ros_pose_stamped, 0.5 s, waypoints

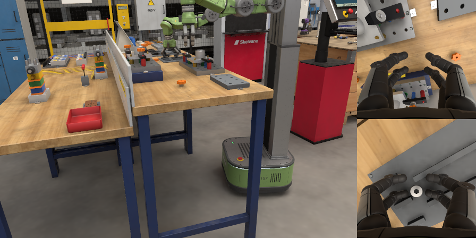R 589 -281 890, -7 -29 -96, -97 23 0, 34, tips 19 -25 131, 18 25 131, -18 25 131, -18 -25 131. L 481 301 1059, 0 0 -100, 0 100 0, 36, tips 18 26 147, 18 -26 147, -18 -26 147, -18 26 147. Base. Camera 542 1795 1225, 1 -93 -37, -100 1 -4
right_pose: {position: {x: 0.5893, y: -0.2809, z: 0.8902}, orientation: {x: 0.615, y: -0.774, z: 0.093, w: 0.116}}
right_gripper: {position: 0.0343}
right_thumb: {thumb_x: 0.0186, thumb_y: -0.0252, thumb_z: 0.1306}
right_index: {index_x: 0.0184, index_y: 0.0251, index_z: 0.1307}
right_middle: {middle_x: -0.0184, middle_y: 0.0253, middle_z: 0.1308}
right_ring: {ring_x: -0.0184, ring_y: -0.0251, ring_z: 0.1308}
left_pose: {position: {x: 0.4813, y: 0.3008, z: 1.0590}, orientation: {x: 0.002, y: -1.000, z: -0.001, w: 0.001}}
left_gripper: {position: 0.0356}
left_thumb: {thumb_x: 0.0182, thumb_y: 0.0258, thumb_z: 0.1470}
left_index: {index_x: 0.0184, index_y: -0.0258, index_z: 0.1467}
left_middle: {middle_x: -0.0184, middle_y: -0.0258, middle_z: 0.1468}
left_ring: {ring_x: -0.0184, ring_y: 0.0257, ring_z: 0.1471}
base: {forward: 0.0000, left: 0.0000, turn_left: 0.000}

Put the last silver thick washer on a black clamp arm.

right_pose: {position: {x: 0.5895, y: -0.2810, z: 0.8900}, orientation: {x: 0.615, y: -0.774, z: 0.093, w: 0.115}}
right_gripper: {position: 0.0233}
right_thumb: {thumb_x: 0.0186, thumb_y: -0.0202, thumb_z: 0.1306}
right_index: {index_x: 0.0184, index_y: 0.0188, index_z: 0.1307}
right_middle: {middle_x: -0.0184, middle_y: 0.0190, middle_z: 0.1308}
right_ring: {ring_x: -0.0184, ring_y: -0.0188, ring_z: 0.1308}
left_pose: {position: {x: 0.4813, y: 0.3008, z: 1.0589}, orientation: {x: 0.002, y: -1.000, z: -0.001, w: 0.001}}
left_gripper: {position: 0.0363}
left_thumb: {thumb_x: 0.0182, thumb_y: 0.0262, thumb_z: 0.1472}
left_index: {index_x: 0.0184, index_y: -0.0265, index_z: 0.1470}
left_middle: {middle_x: -0.0184, middle_y: -0.0262, middle_z: 0.1468}
left_ring: {ring_x: -0.0184, ring_y: 0.0260, ring_z: 0.1471}
